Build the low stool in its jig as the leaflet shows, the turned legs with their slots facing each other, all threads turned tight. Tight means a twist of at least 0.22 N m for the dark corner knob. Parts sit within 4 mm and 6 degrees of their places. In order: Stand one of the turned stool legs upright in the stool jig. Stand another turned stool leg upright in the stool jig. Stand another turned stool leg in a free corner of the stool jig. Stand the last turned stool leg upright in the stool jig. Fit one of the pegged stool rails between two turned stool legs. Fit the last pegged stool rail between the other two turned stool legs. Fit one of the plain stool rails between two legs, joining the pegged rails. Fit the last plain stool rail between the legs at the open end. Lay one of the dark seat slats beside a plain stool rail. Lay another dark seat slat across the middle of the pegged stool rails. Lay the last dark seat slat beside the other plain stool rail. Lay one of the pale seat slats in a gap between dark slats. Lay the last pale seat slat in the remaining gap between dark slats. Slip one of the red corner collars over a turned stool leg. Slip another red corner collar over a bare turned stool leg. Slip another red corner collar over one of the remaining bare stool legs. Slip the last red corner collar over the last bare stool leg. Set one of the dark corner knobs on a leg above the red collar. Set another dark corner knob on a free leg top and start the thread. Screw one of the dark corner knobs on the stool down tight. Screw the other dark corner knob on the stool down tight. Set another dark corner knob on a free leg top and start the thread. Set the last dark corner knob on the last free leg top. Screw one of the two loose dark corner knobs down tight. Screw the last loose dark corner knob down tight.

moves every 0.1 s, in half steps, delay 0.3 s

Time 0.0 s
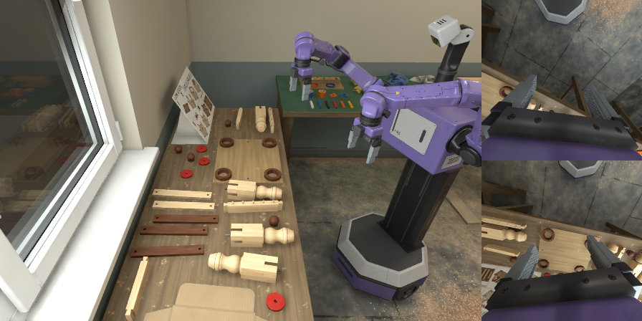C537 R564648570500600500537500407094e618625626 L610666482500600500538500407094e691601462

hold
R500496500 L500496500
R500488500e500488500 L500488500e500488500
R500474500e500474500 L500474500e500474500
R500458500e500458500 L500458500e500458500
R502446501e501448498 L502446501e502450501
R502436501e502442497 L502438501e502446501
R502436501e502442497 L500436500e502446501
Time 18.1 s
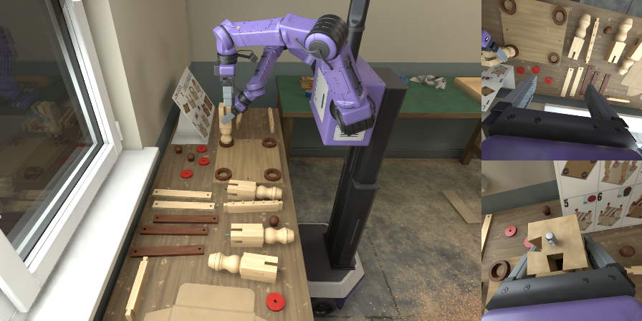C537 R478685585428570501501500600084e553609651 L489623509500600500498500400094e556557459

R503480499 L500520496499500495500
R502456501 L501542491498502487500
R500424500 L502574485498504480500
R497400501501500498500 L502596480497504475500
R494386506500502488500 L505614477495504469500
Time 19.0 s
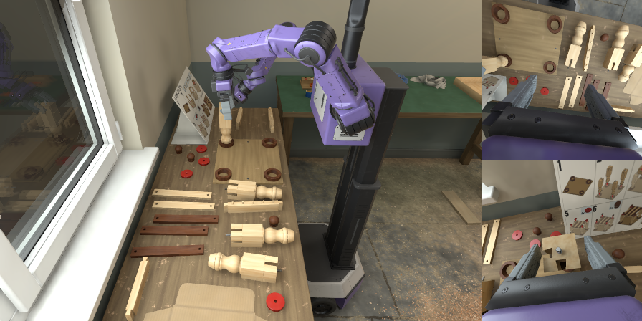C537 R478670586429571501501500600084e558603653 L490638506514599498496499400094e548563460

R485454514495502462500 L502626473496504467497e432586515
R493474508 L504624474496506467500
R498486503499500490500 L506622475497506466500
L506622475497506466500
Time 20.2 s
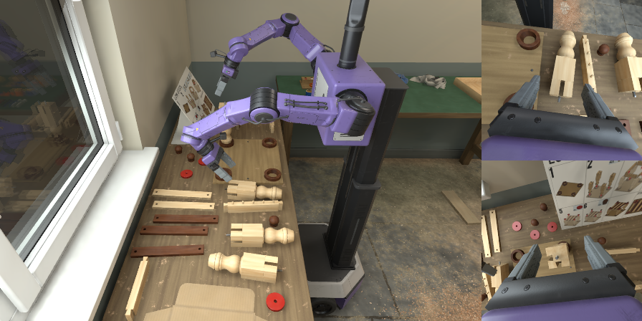C537 R474652591457590501503501600084e558593649 L491699493567574491486500401082e519613470

hold
L500504500
L504518498
L511536497498500499500
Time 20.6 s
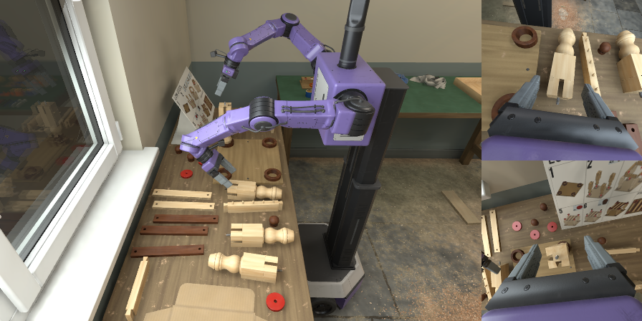C537 R474652591457590501503501600084e558593649 L491704492570571490486501401082e518619471

L521552496
L529560494e501528491
L535560493
L537558492
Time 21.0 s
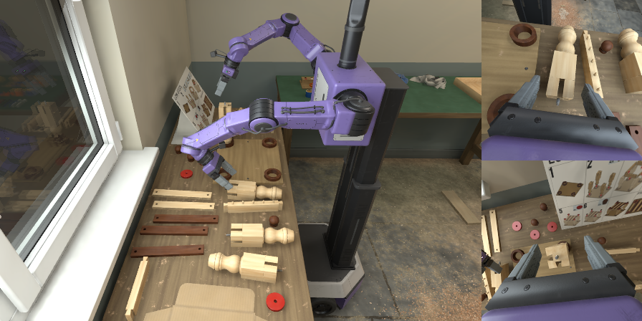C537 R474652591457590501503501600084e558593649 L492707492570571490486500401082e518621472

L534552495
L531544495
R500500500 L521528496
hold
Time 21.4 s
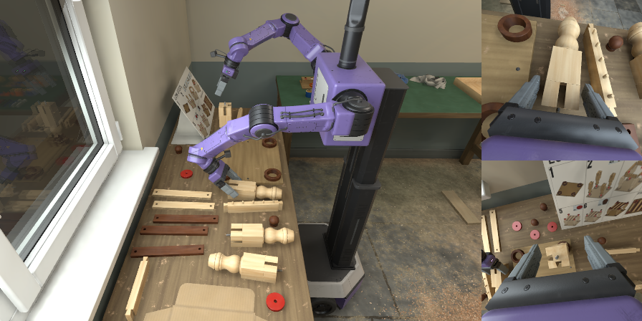C537 R474652591457590501503501600084e558593649 L498717491570570490486500401082e519625470

hold
L500502500500500500460
hold
hold
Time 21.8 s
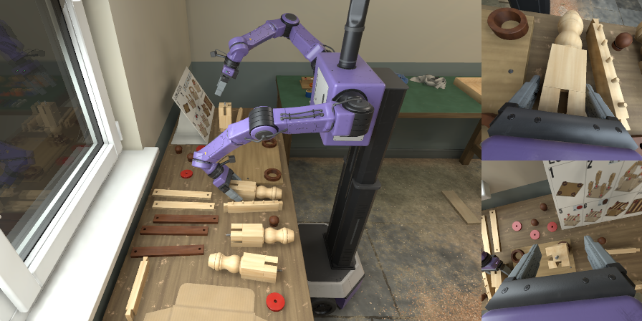C537 R474652591457590501503501600084e558593649 L501722491570570490486500401082e519627470

L500500500
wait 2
L500480500
L502456501
L503422507503502502500
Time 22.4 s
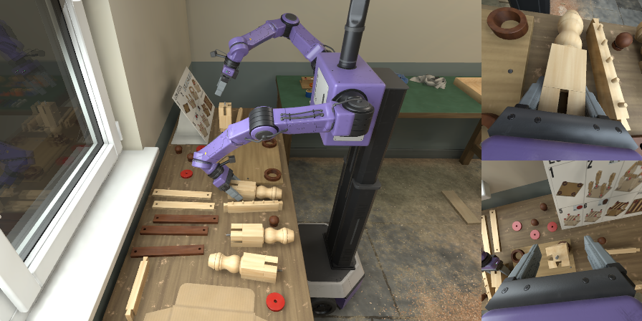C537 R474652591457590501503501600084e558593649 L501722491570571490486500401062e519627470

L509396517508504502500
L520388540519510507500
L532394564530516511500e517396464
L545412588542524516500
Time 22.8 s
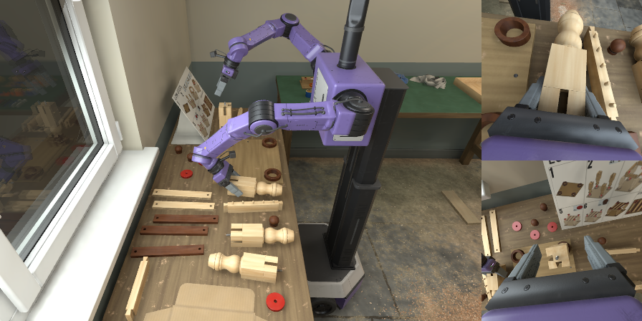C537 R474652591457590501503501600084e558593649 L501715491569572490485501401062e518621468

L553428602550528518500
L555438613555530521500
L555442618555530524500
L554444619554532526500e516466474
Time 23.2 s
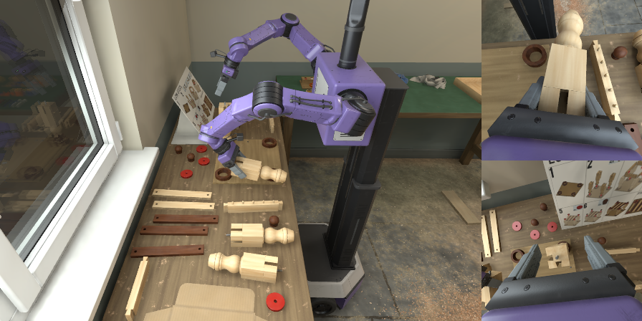C537 R474652591457590501503501600084e558593649 L507698502562579497475516405062e521603463

L553444621553532528500e512476479
L552444623552534529500e509482489
L549444623551534531500e507484500
L548444622549536532500e505486510
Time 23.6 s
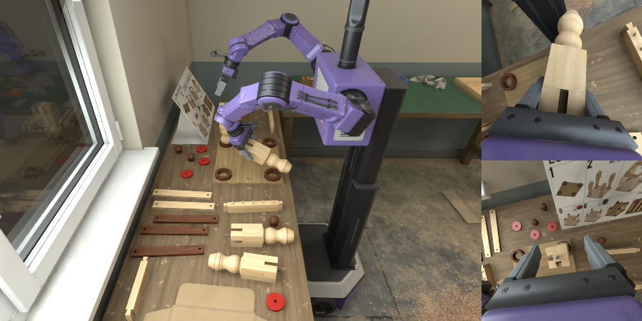C537 R474652591457590501503501600084e558593649 L515689522550586512454538420062e525593458

L545446623548536536500e504486516
L542448619547534538500
L541452618545534541500
L538456614544532543500
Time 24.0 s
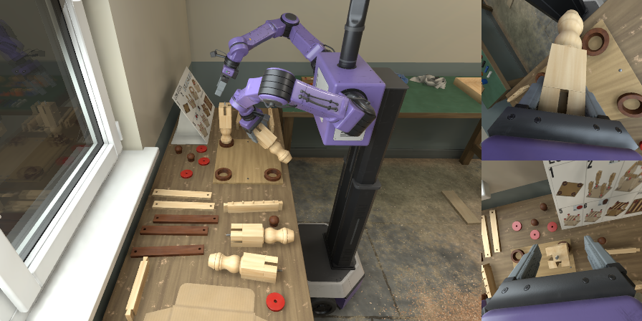C537 R474652591457590501503501600084e558593649 L523681542537588529432547444062e526590457

L536458611543532545500
L534462607542530546500
L533464604539530547500
L532468599538528549500
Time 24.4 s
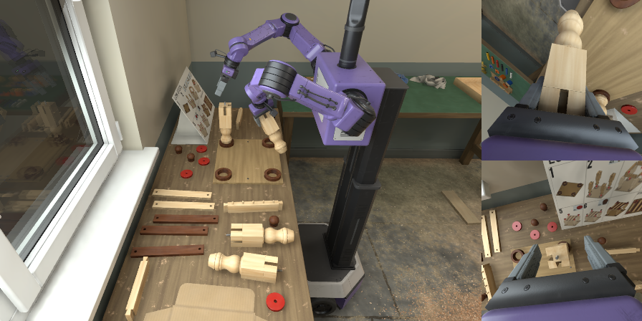C537 R474652591457590501503501600084e558593649 L529674562521586546412537470062e527587463

L531474591535526547500
L526488572528520535500
L519500549518516525500
L511506525511508513500
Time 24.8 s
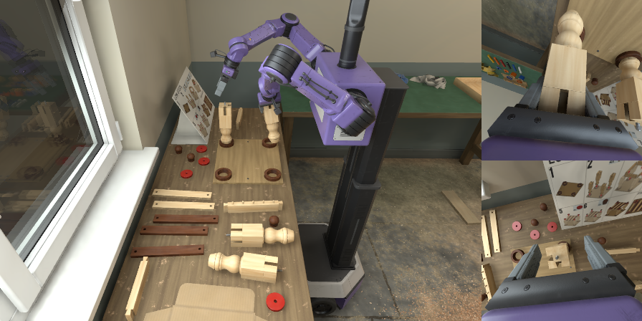C537 R474652591457590501503501600084e558593649 L534668579507578562401515492062e531579474

L503502511508504507500
L501500503
hold
L502498501
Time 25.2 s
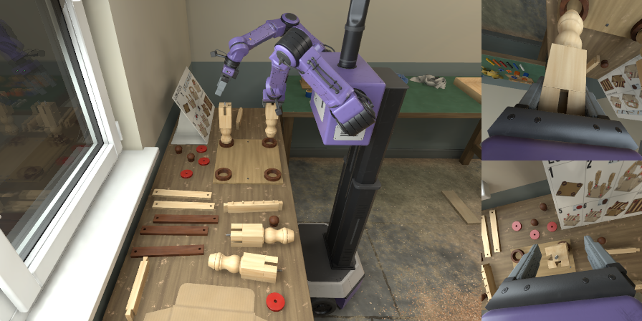C537 R474652591457590501503501600084e558593649 L537668588501572569400501501062e540572487

hold
hold
hold
hold
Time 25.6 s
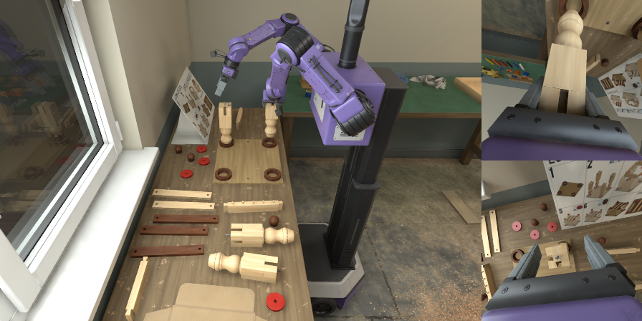C537 R474652591457590501503501600084e558593649 L537668588501571570400500501062e541571489

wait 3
Le495504497
hold
hold
Le495504497
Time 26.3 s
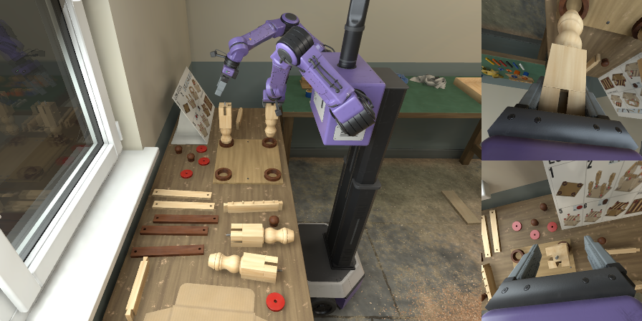C537 R474652591457590501503501600084e558593649 L537668588501571570400500501062e541571489

hold
L501500498
L500512500499502502500e491512504
L500530500e487520511
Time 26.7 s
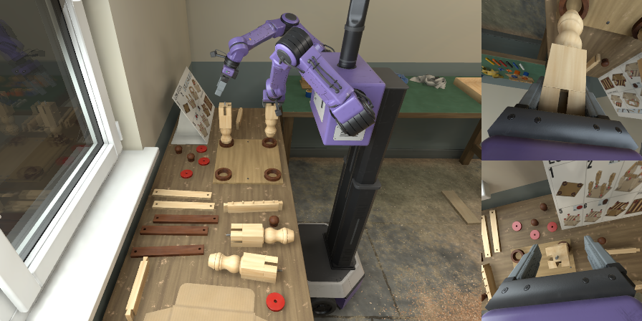C537 R474652591457590501503501600084e558593649 L537668588501571570400500501062e541572488

L498542499e482528515
L498548499e480532518
L499546497e482530517
L501540498e486526515
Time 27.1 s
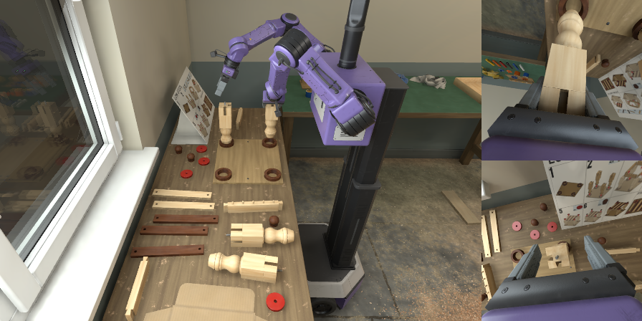C537 R474652591457590501503501600084e558593649 L537670588501571570400500502062e539573489

L501532498e488522512
L501526498e491520511
L501518498e494514506
Le498508503
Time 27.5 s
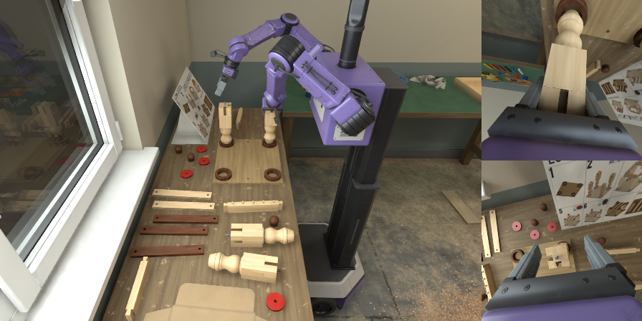C537 R474652591457590501503501600084e558593649 L537678588501571570400500502062e536579492

hold
hold
hold
L500498500500500500500
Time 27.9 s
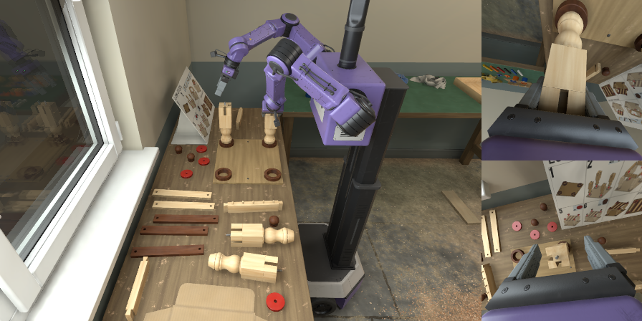C537 R474652591457590501503501600084e558593649 L537681588501571570400500502062e535581492

hold
hold
hold
L500500500500500500522
L500502500
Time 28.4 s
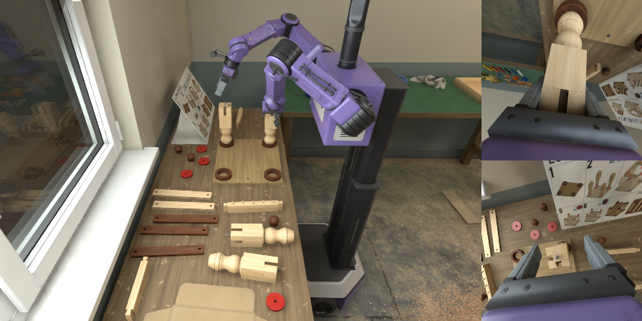C537 R474652591457590501503501600084e558593649 L537681588501571570400500502062e535581492

L500504500
L500506500
hold
hold
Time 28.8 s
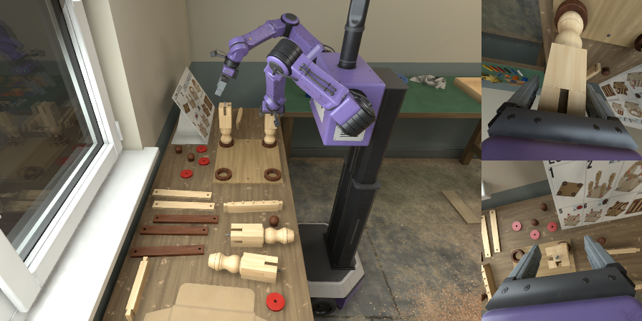C537 R474652591457590501503501600084e558593649 L537682588501571570400500502084e535581492

L501498498
L500484496
L501462491497500501500
L500432481490500501500
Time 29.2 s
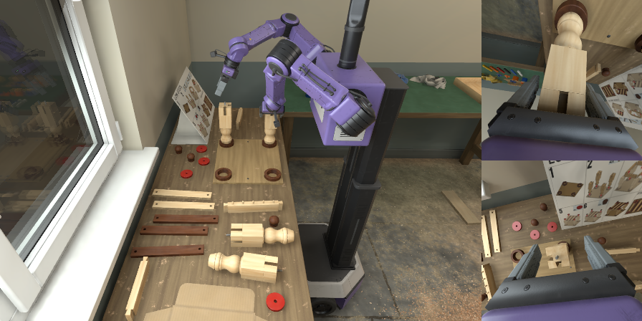C537 R474652591457590501503501600084e558593649 L537682588501571570400500502084e535581493

L500406472478500501500
L494404447468506502500
L487422417463516503500
L475462391467526504500
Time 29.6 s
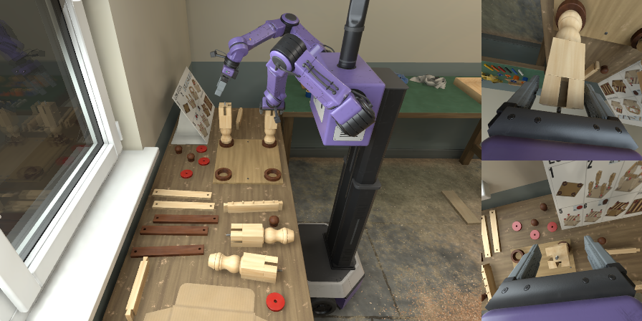C537 R474652591457590501503501600084e558593649 L536675586501573568400499502084e537577491

L464498373477534503500
L460526366485540502500
L459538363487542502500
L462544362488542500500
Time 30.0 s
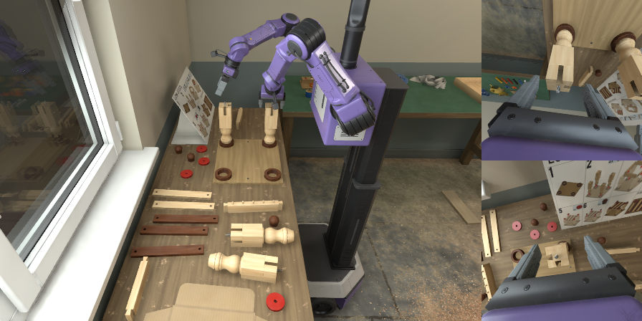C537 R475652591457590501503501600084e558593649 L534663573505585553401498512084e547565482

L463544363490542501500
L465544362491542499500
L462542362491542499500
L460542361492542498500
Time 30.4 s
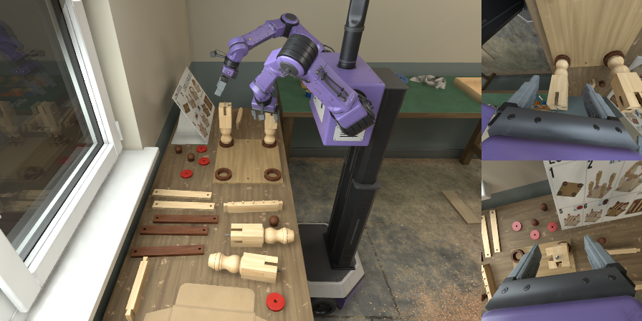C537 R474652591457590501503501600084e558593649 L528669550516588545406499535084e539570463

L460542361495542497497
L462542362495544497500
L462542362496544495500
L462542362497544493500
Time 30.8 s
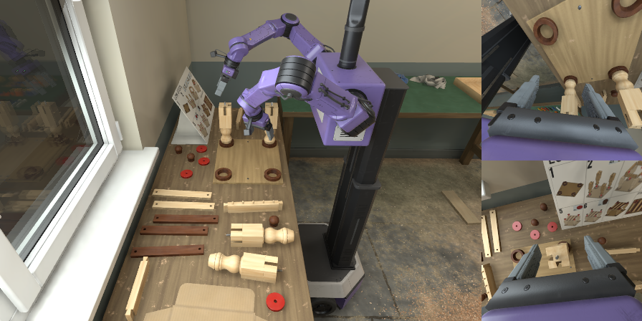C537 R474652591457590501503501600084e558593649 L521676527526589536417501556084e536578446

L460542361499542495500
L460542361500542493500
L461542360501542491500
L463540361502542489500
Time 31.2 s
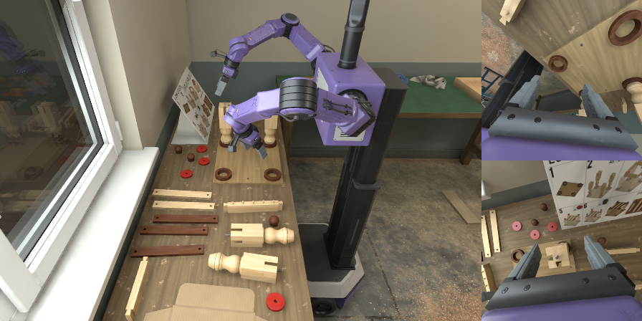C537 R474652591457590501503501600084e558593649 L515682504536589528434504575081e537587434

L462540362503540490500
L462540362505540489500
L460540361505540489500
L460540361506542487500
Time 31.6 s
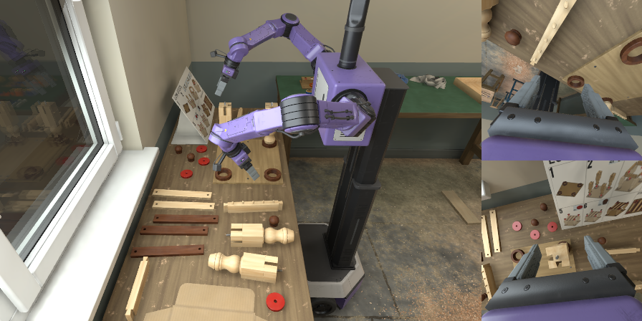C537 R474652591457590501503501600084e558593649 L509689481546587519454505589081e538595426

L461540360506542487500
L462540362506540487500
L464538366506538487500
L469532385505534489500
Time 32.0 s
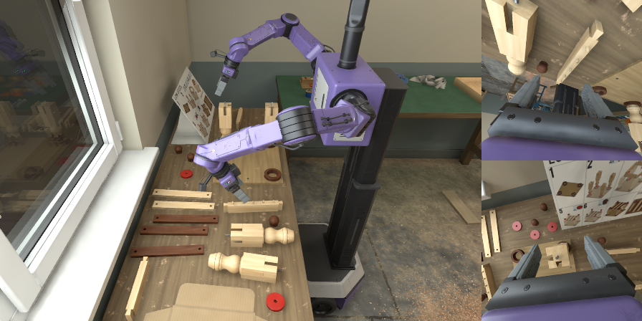C537 R474652591457590501503501600084e558593649 L502695458555583511476504597081e536602424

L476526408503528490500
L484516441501518494500
hold
hold
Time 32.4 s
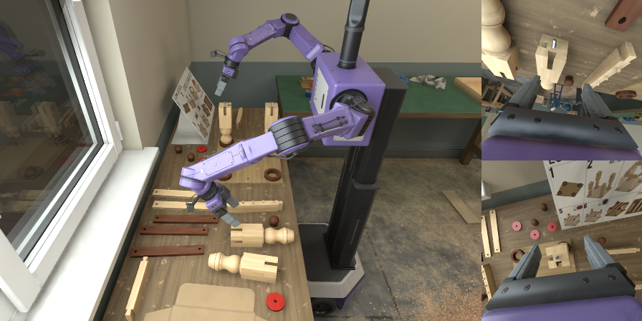C537 R474652591457590501503501600084e558593649 L497701437562578502496501600081e532611427

L499502497
hold
hold
L507518497
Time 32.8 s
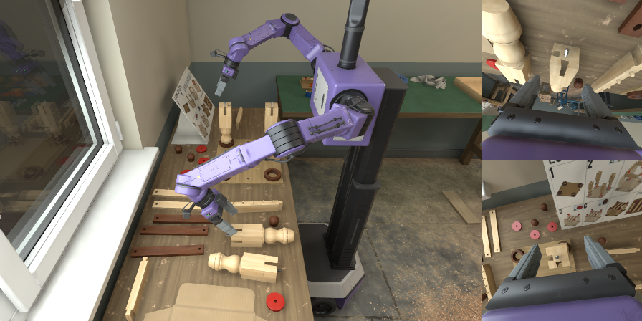C537 R474652591457590501503501600084e558593649 L495702432564577498502500600081e531615429

L515538498
L525556497
L530564497e505532489
L534566497
L536564498
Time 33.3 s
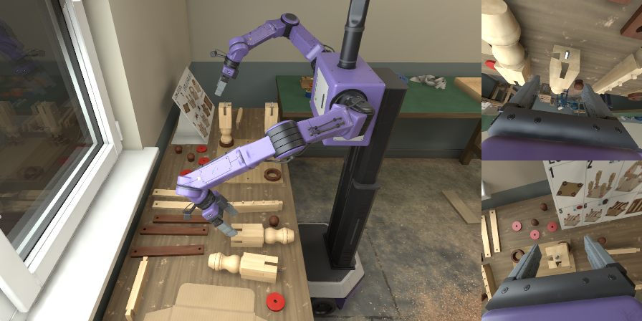C537 R474652591457590501503501600084e558593649 L496705432564577498502500600081e531617429

L533558499
L529548499
L519532500
hold
